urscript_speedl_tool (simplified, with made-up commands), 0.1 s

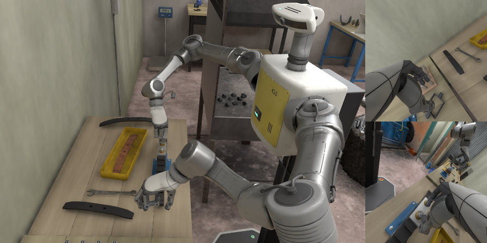R -56 767 1114, 0 100 0, 23 0 -97, 13, tips 16 31 123, 18 72 123, 7 47 80, -11 44 71. L -46 705 659, 0 100 0, 100 0 2, 50, tips 13 -17 134, 26 -84 135, 7 -84 135, -11 -44 72. Base. Camera 939, 3 52 86, 100 -5 0

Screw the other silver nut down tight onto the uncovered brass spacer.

right: speedl(in_tool([-0.015, 0.052, -0.009, -0.01, -0.01, -1.01]), a=5)
right: rq_move(224)
right: set_thumb([0.000, 0.000, 0.000])
right: set_index([0.000, 0.000, 0.000])
right: set_middle([0.000, 0.000, 0.000])
right: set_ring([0.000, 0.000, 0.000])
left: speedl(in_tool([0.000, 0.000, 0.000, 0.00, 0.00, 0.00]), a=5)
left: rq_move(131)
left: set_thumb([0.000, 0.000, 0.000])
left: set_index([0.000, 0.000, 0.000])
left: set_middle([0.000, 0.000, 0.000])
left: set_ring([0.000, 0.000, 0.000])
set_base([0.000, 0.000, 0.00])
